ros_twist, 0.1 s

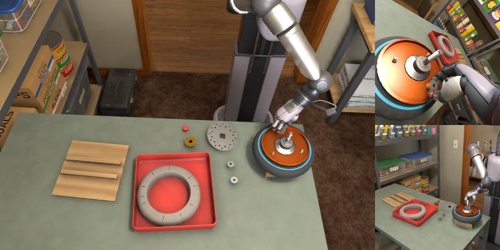R 512 -11 121, 0 0 -100, 47 -88 0, 19, tips 9 23 104, 20 55 105, 5 55 106, -8 36 47. Base. Camera 1128 -301 984, -58 -3 -81, -5 100 0

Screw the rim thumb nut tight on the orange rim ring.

twist: {linear: {x: 0.000, y: 0.000, z: 0.000}, angular: {x: 0.00, y: 0.00, z: 0.00}}
gripper: {position: 0.023}
thumb: {thumb_x: 0.000, thumb_y: -0.016, thumb_z: 0.001}
index: {index_x: 0.002, index_y: 0.015, index_z: 0.001}
middle: {middle_x: 0.000, middle_y: 0.017, middle_z: 0.002}
ring: {ring_x: 0.000, ring_y: 0.000, ring_z: 0.000}
cmd_vel: {linear: {x: 0.000, y: 0.000}, angular: {z: 0.00}}
